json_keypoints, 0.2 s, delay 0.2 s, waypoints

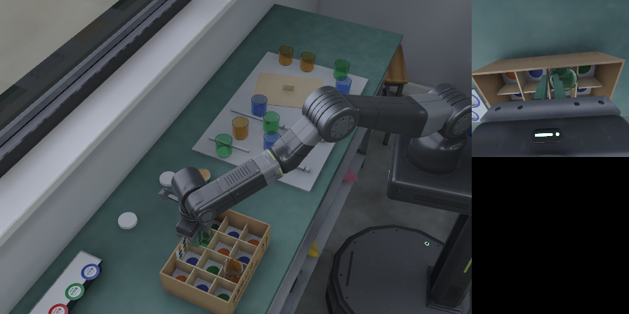R 650 447 896, 0 -1 -100, -17 -99 2, 11. Base. Camera 310 1194 2066, 20 -66 -72, -96 -28 -1
{"arm": {"points": [650.2, 449.0, 1015.7, 652.5, 462.8, 895.4, 647.2, 431.7, 895.9]}, "base": [0.0, 0.0, 0.000]}

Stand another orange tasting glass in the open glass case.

{"arm": {"points": [652.2, 439.4, 1045.7, 655.2, 453.1, 925.5, 650.0, 422.1, 925.9]}, "base": [0.2, 0.4, 0.000]}
